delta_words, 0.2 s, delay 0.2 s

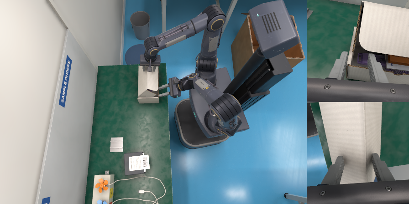R -72 967 567, -13 99 0, -99 -13 -2, 50. L -5 1016 438, -86 51 -5, -7 -3 100, 36. Base. Camera 1960, -5 94 34, 100 5 0

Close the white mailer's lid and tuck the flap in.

R down 11 away 1 tipleft 2 close 1 L right 20 up 23 near 42 tipaway 7 ccw 5 tipright 1
